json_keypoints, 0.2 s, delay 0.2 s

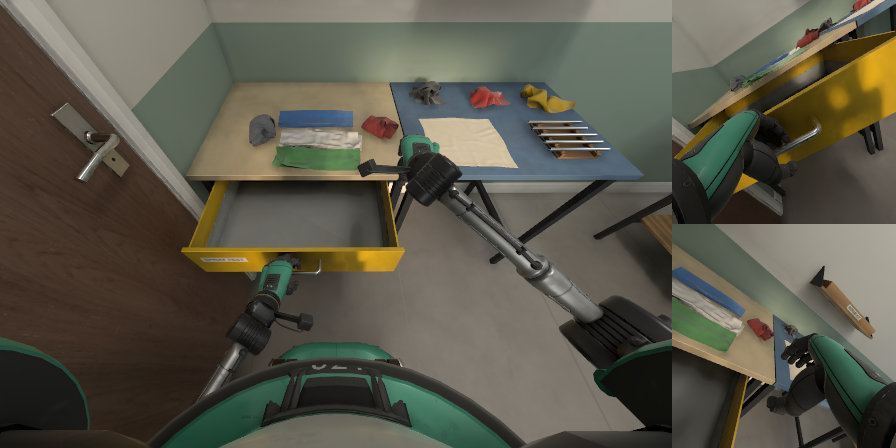R 544 -161 918, 42 -7 -91, 89 -15 42, 62, tips 14 8 124, 21 85 125, 4 86 126, -12 86 122, -28 88 109. L 351 112 699, 36 -18 -91, -93 0 -37, 30, tips 15 -25 124, 21 -69 125, 4 -71 125, -12 -70 121, -27 -71 110. Base. Head 0 50. Camera 123 0 1298, 55 0 -83, 0 -100 0
{"right": {"points": [494.4, -152.8, 1026.6, 507.7, -154.6, 900.5, 581.0, -167.0, 935.1], "thumb": [14.5, 8.4, 124.2], "index": [20.7, 85.2, 125.3], "middle": [3.8, 85.5, 125.5], "ring": [-12.4, 85.9, 121.7], "little": [-27.8, 88.3, 109.1]}, "left": {"points": [307.3, 134.1, 809.3, 327.4, 112.5, 690.3, 374.0, 112.5, 708.7], "thumb": [15.0, -24.9, 124.3], "index": [21.2, -68.9, 125.2], "middle": [3.6, -71.2, 125.2], "ring": [-12.5, -69.5, 121.3], "little": [-27.3, -71.4, 109.5]}, "base": [0.0, 0.0, 0.000], "head": [0.001, 0.872]}

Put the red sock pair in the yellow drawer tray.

{"right": {"points": [494.5, -152.9, 1026.6, 507.8, -154.6, 900.5, 581.1, -167.1, 935.0], "thumb": [14.6, 8.4, 124.3], "index": [20.5, 85.5, 125.3], "middle": [3.8, 85.7, 125.6], "ring": [-12.4, 86.1, 121.7], "little": [-27.0, 87.4, 109.1]}, "left": {"points": [287.9, 139.1, 842.3, 315.4, 117.5, 724.8, 361.0, 117.6, 746.3], "thumb": [15.2, -24.6, 124.3], "index": [21.2, -70.0, 125.2], "middle": [3.9, -70.3, 125.3], "ring": [-12.5, -70.6, 121.3], "little": [-27.3, -72.5, 109.5]}, "base": [0.2, 0.0, 0.000]}
